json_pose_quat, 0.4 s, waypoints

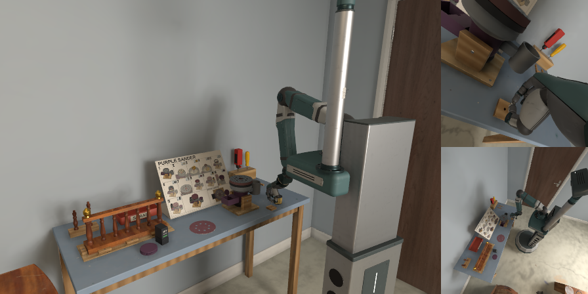R 451 9 37, 0 3 -100, 100 -6 0, 1, tips 17 34 107, 19 56 108, 7 43 70. Base. Camera -699 892 684, 87 -43 -23, -45 -90 0
{"arm": {"position": [0.451, 0.009, 0.037], "rotation": [0.011, -0.727, -0.686, -0.009], "gripper": 0.001, "thumb": [0.017, 0.034, 0.107], "index": [0.019, 0.056, 0.108], "middle": [0.007, 0.043, 0.070]}, "base": [0.000, 0.000, 0.000]}

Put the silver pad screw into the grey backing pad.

{"arm": {"position": [0.489, 0.072, 0.180], "rotation": [0.011, -0.675, -0.737, -0.006], "gripper": 0.000, "thumb": [0.017, 0.035, 0.106], "index": [0.019, 0.054, 0.108]}}
